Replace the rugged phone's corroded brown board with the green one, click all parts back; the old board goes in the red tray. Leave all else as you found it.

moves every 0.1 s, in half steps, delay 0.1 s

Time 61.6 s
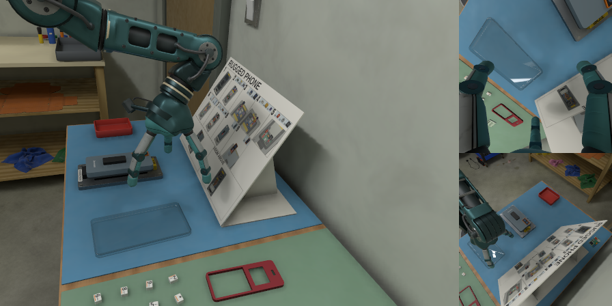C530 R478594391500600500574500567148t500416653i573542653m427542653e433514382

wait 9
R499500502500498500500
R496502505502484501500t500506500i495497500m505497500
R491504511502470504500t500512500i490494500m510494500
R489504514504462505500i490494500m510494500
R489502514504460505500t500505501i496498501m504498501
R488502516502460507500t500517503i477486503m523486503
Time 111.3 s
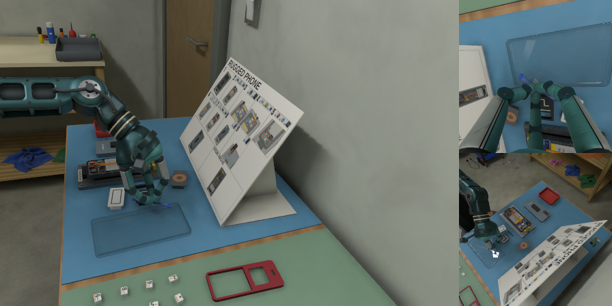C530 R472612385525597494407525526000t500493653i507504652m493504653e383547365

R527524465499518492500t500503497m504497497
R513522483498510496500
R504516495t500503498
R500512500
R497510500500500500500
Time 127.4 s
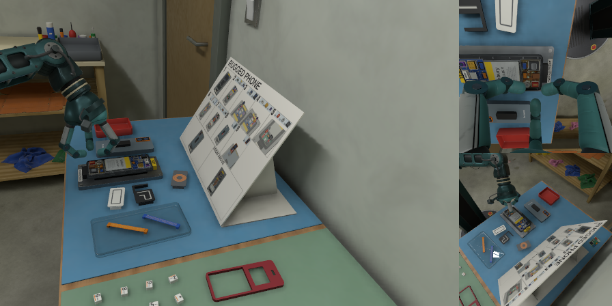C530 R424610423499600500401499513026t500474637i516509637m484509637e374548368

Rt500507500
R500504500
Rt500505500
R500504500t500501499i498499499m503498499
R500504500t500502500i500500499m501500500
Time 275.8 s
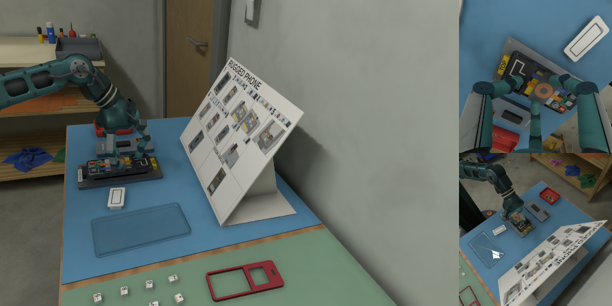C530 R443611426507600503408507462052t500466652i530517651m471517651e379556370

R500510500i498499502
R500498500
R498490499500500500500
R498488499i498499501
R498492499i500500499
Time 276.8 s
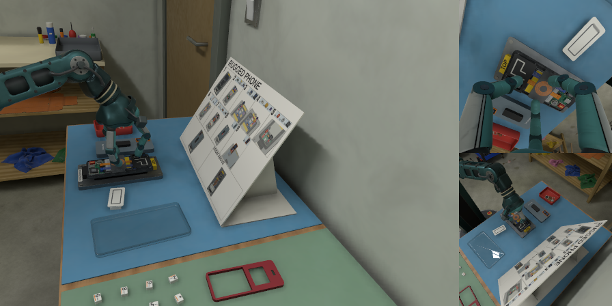C530 R443610426506600503408507462050t500466652i529517652m471517653e379556369

R500500500
hold
R502500501
hold
hold
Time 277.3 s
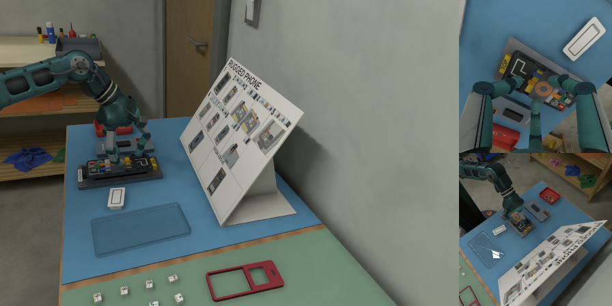C530 R444610426506600503408507462051t500466652i529517652m471517653e379556369

R501494486500502500500i499500500m502499499
R500486467500504500500t500504499i495497499m506496498
R499486442500510500500t500501500i499499500m502499499
R501492423499512502500t500501500i498499500m502499500
R503502414499514502500t500504499i495497498m505497498
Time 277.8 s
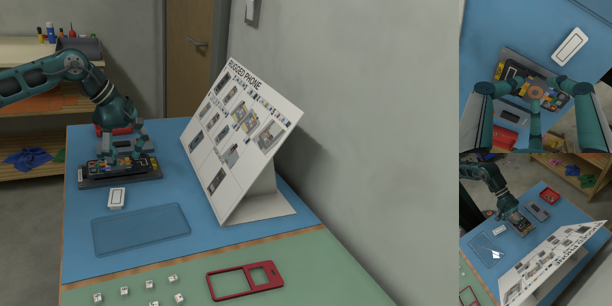C530 R444608418506600503406507466045t500468652i526515652m474515651e377557366

R503512414499516502500t500499500i500500501m500500501
R503526427499514502500t500503499i496498499m504498499
R501534443499512502500t500499501i503502501m497502501
R500534460m497502501
R501526473500504500500
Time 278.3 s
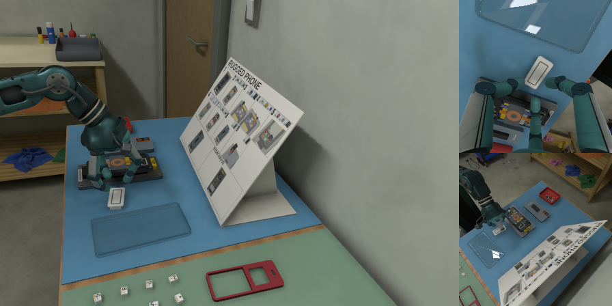C530 R444613400505600502403505477041t500470652i525514652m476514651e370558358

R501514486m498501501
hold
hold
hold
R499508502498500499500
R497518500
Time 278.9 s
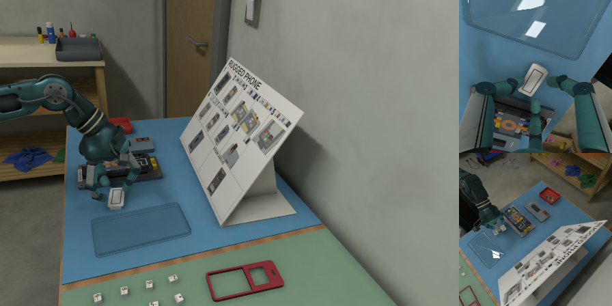C530 R444615397505600502403505478045t500469652i527515652m473516653e368558357

R498520499
R500514500
hold
R502502501
hold
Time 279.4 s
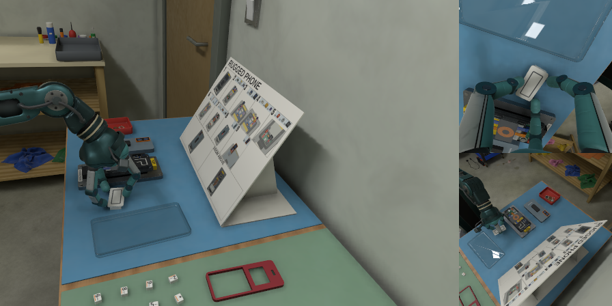C530 R444619397505600501403505478045t500469652i527515652m473516653e368558357

hold
hold
hold
R498500499
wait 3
Rt500505500i496498500m505497500
Rt500511500i491495500m509495500
Rt500502500i497498500m504498499
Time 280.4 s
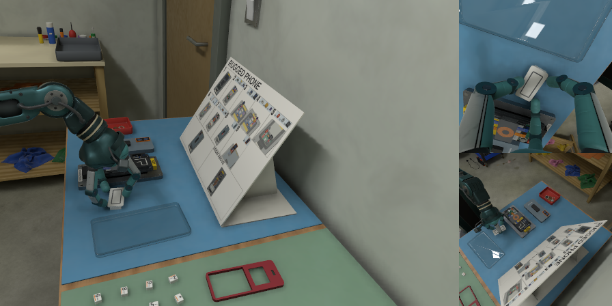C530 R444619397505600501403506478044t500470652i526515652m474515653e368558357

Rt500506498i492496498m509495497
Rt500508497i489494496m512493495
hold
hold
hold
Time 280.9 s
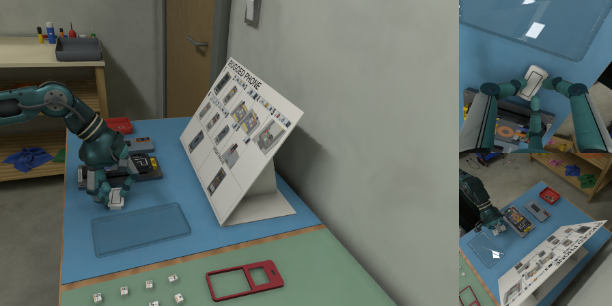C530 R444619397505600501403506478030t500474653i519511651m481511652e368558357

hold
R500498500
R499490502
R494476508500498500500
R484460518500496500500
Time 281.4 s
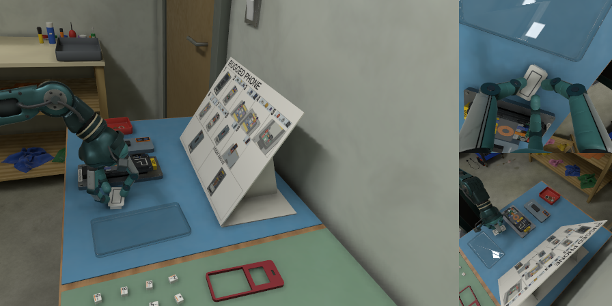C530 R444617397505600501403506478028t500474653i517510651m482510651e368558357

R469448534500492497500
R456446547500488497500
R446462557500486497500
R444482560501486498500
R448498558501488498500
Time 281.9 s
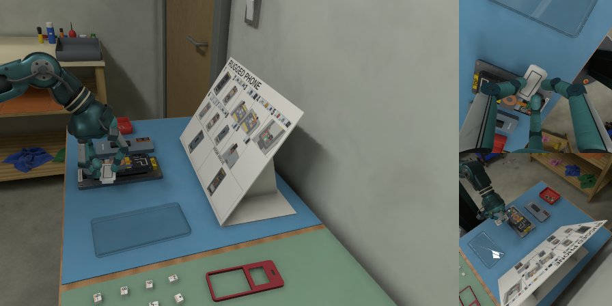C530 R435607406508600501405508470028t500474653i517510651m483510651e366558356

R453508552501490498500
R465514539500494500500
R478514526500496500500
R490508513
hold
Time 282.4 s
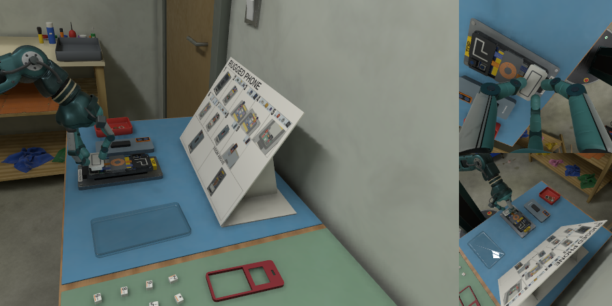C530 R425608418509600502407509463028t500474653i517510651m483510651e366558356

hold
R498510499503498500500
R498520499505498496500
R498520499
R498512499
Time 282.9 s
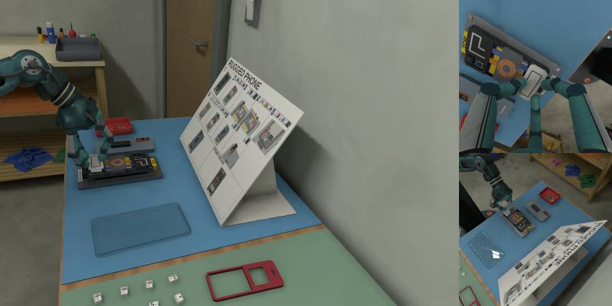C530 R424611418510599504408511463028t500474653i517510651m483510651e365558354

R500508500
R500506500
R500504500
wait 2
Rt500509497i496498498m505497498
Rt500503498i501501500m499500500
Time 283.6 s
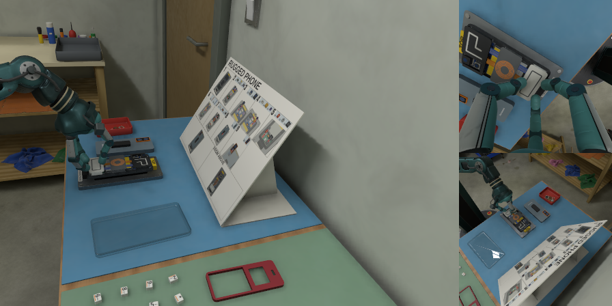C530 R424612418511599505408512463028t500474653i517510651m483510651e365558354

Rt500498499i508504501m493504501
Rt500496499i510506501m491505501
Rt500495500i510506502m489506502
Ri505503501m494503501
Rt500496501
Rt500496501
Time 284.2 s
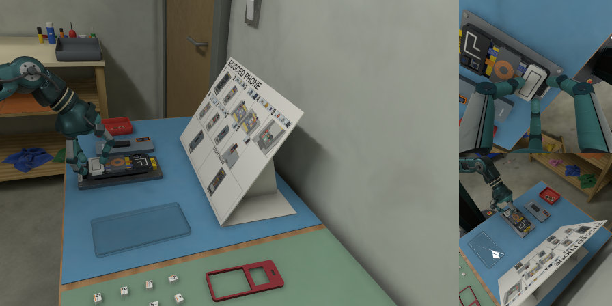C530 R424613418510599505408511463046t500468652i527516652m473516653e365558354

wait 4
Rt500500501
Rt500501500
hold
hold
Rt500501500
hold
Rt500501500
hold
Rt500501500
hold
hold
Rt500501499
hold
hold
Rt500501500
hold
hold
R500490500
R502480501
R515480507499500502500
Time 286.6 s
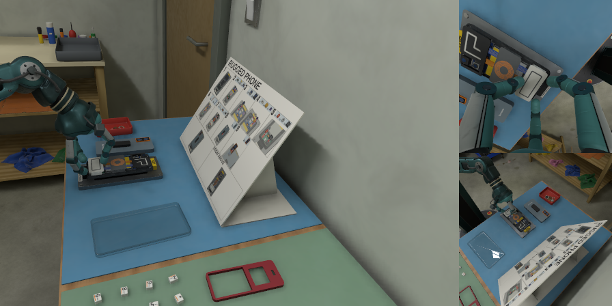C530 R424612418510599505408511462046t500469652i527516652m473516653e365558354

R529490512498498506500
R535500514t500499500
R530506513498500506500
R518508509
R508508503
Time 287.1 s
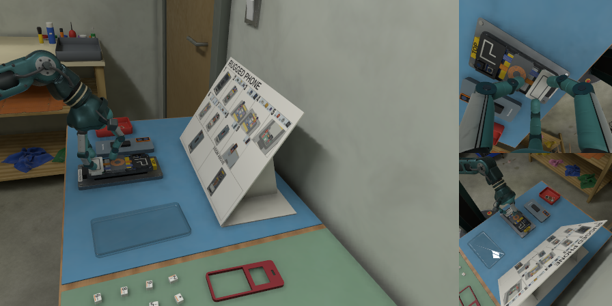C530 R431611421506600503408507462046t500469652i527516652m473516653e370558361

R498508499
R498512499
R498516499m501500500
R500518497
R500522497i500500501
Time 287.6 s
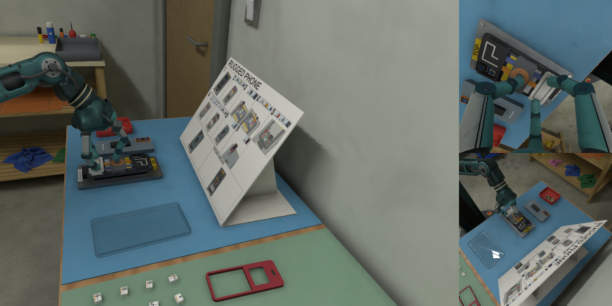C530 R431611421506600503408507462046t500469652i527516652m473516652e370558361

R498524499
R498528499
hold
R498520499
R498510499
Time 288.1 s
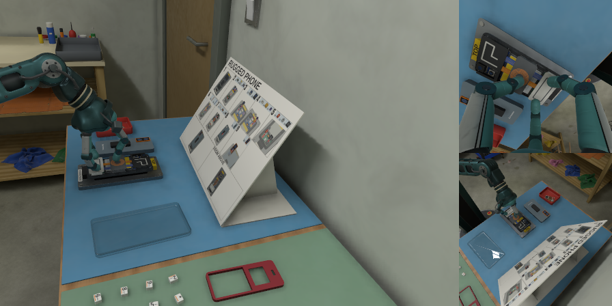C530 R431612421506600503408507462046t500469652i527516651m473516652e371558362

R498498499i499500502
R497488498m501499501
R497488498i499500502
Ri499500500
Ri500500499m499500500
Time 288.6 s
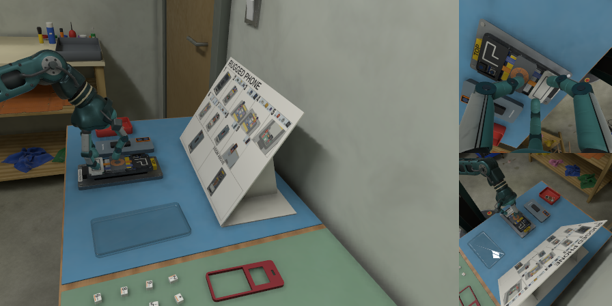C530 R431610421506600503408507462045t500469652i527515654m474515653e370558361

hold
R502500501
hold
R502498501
hold
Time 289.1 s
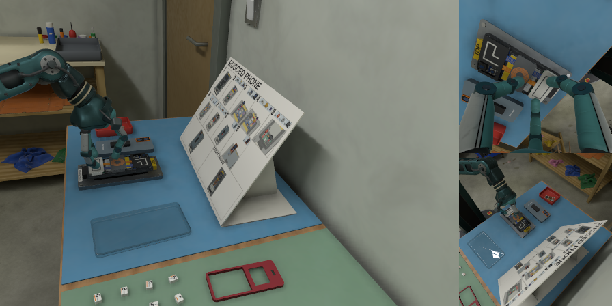C530 R431610421506600503408507462046t500469652i527515652m473516653e370558361

R502500501
hold
hold
hold
R503492512500506500500t500494500i505503500m495503500
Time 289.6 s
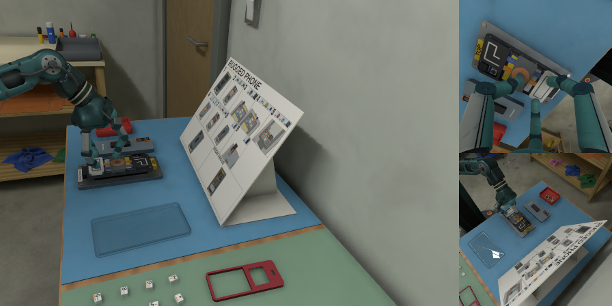C530 R431610421506600503408507462046t500469652i527515652m473516653e370558361

R504484528499512502500t500489500i510506500m490506500
R508484549500522503500t500484500i514508500m486508500
R508490562499530504500t500483500i516509500m484509500
R510496566499534504500t500482500i516510500m484509500
R509498564499534504500t500482500i517510500m484509500
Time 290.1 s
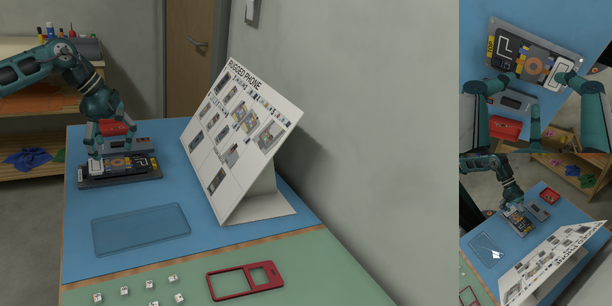C530 R433607433504600502402504481087t500448653i544525653m456526653e378556374

R508500562499534504500t500482500i517510500m484509500
R510502563499532504500m488507500
R511504561499530504500t500493500m493504499
R508504559500526503500
R506504548500520503500
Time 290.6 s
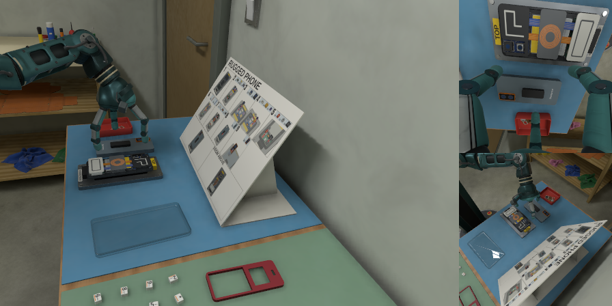C530 R435608449501600500400500509124t500430653i561535653m440535653e386548392

R505504536500512500500
R504506518500506500500
R501508506
R501510498
R500510500
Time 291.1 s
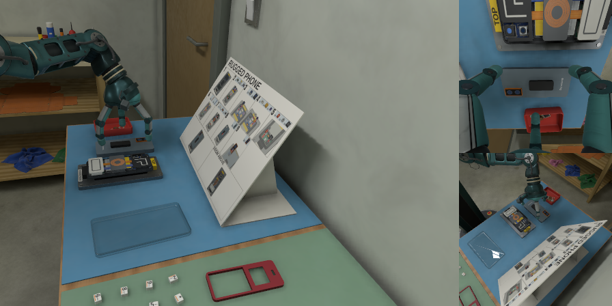C530 R436609453500600500401500515124t500430653i561535653m439535652e388544398

R500510500
R500510500
R500508500
R500508500
R500506500
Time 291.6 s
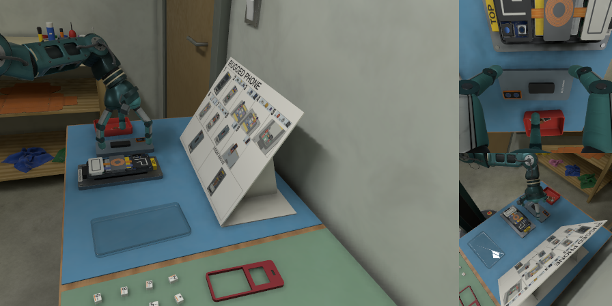C530 R436612454500600500401500515124t500430653i561535653m439535652e388544398

R500506500
R500506500
R500506500
R500504500
R500502500
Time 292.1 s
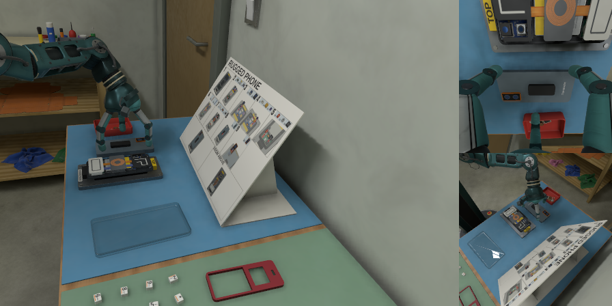C530 R436613454500600500401500515124t500430653i561535653m439535652e388544398

R500502500
hold
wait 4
R498500499
hold
hold
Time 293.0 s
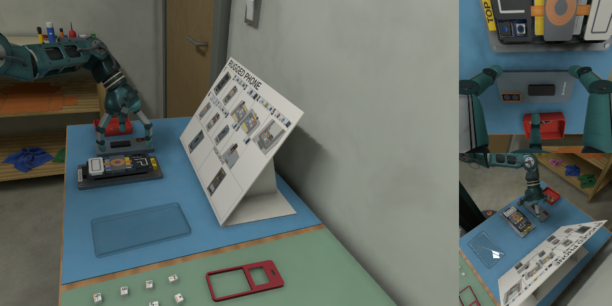C530 R436614453500600500401500515124t500430653i561535653m439535652e388544398

hold
R501516498
R501530498500498500500
R500532497
R501522498
R500512500
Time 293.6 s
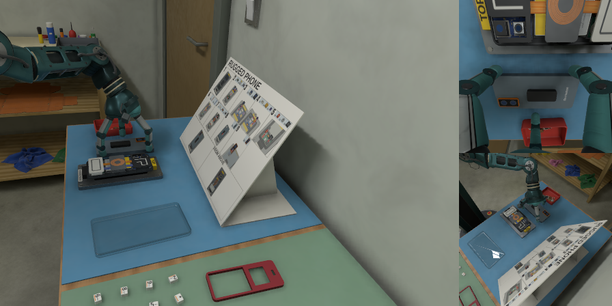C530 R436619453500600500401500514124t500430653i561535653m439535652e389543399

R500506500
R500504500
hold
hold
hold
